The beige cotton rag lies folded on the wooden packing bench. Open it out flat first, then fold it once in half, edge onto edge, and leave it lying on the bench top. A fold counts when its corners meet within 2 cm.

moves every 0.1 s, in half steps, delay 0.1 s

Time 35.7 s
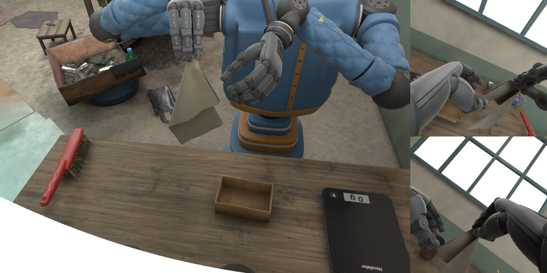C545 R491573380505567426504426433000t515538624i524549624m506549625r487548621e423593459 L510590379417550476472500596037t517479623i526426624m506426624r485427621e605607394

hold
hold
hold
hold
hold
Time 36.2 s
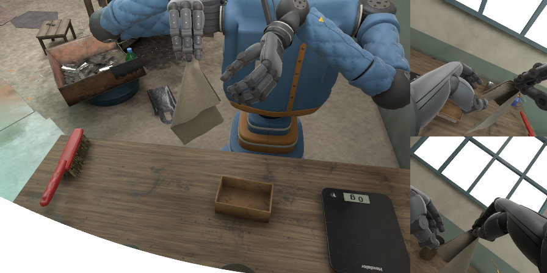C545 R491573380505567426504426433000t515538624i524549624m506549625r487548621e423593459 L510590379417550476472500596037t517479623i526426624m506426624r485427621e605607394

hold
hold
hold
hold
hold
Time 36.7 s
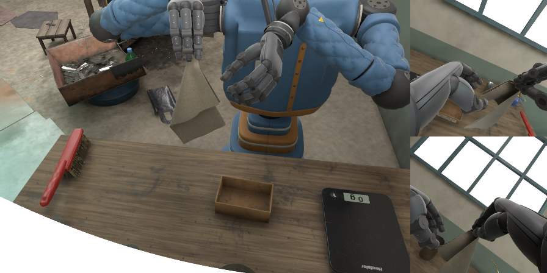C545 R491573380505567426504426433000t515538624i524549624m506549625r487548621e423593459 L510590379417550476472500596037t517479623i526426624m506426624r485427621e605607394

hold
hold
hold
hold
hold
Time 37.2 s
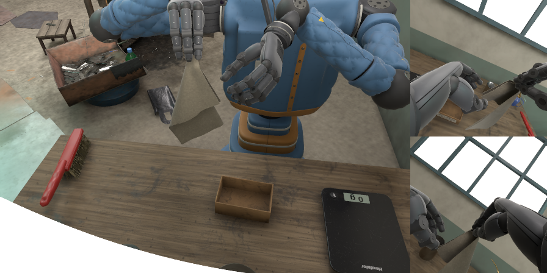C545 R491573380505567426504426433000t515538624i524549624m506549625r487548621e423593459 L510590379417550476472500596037t517479623i526426624m506426624r485427621e605607394

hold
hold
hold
L502496501501502502500
L496494493501514502500
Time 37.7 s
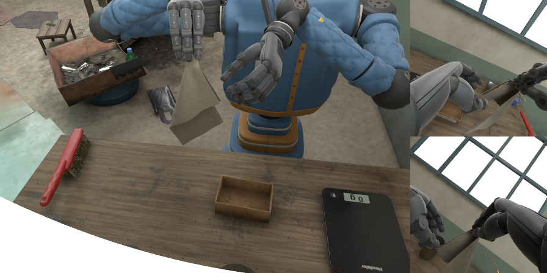C545 R491573380505567426504426433000t515538624i524549624m506549625r487548621e423593459 L510590379417550476472500596037t517479623i526426624m506426624r485427621e605607394

L491490482501526502500
L489488476501530502500
L488488479499532504500
R503496503498500501500 L486488481499532504500
L486488479499532504500e516504500
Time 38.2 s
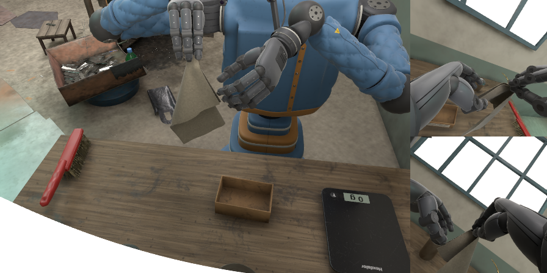C545 R492573380505567426504426433000t515538624i524549624m506549625r487548621e423593459 L506588374412548498497499600037t517479623i526426624m506426624r485427621e610610394

L486488479499532504500
L486488479499532502500
L486488479501532502500
L487486483501528504500
L493492491499516504500
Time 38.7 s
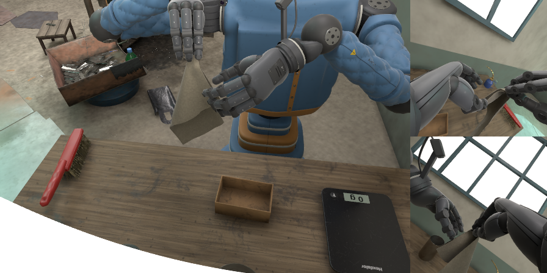C545 R492573380504567426504426433000t515538624i524549624m506549625r487548621e423593460 L501586369415546525528499596037t517479623i526426624m506426624r485427621e612610394

hold
hold
L504496501500500500500
hold
hold
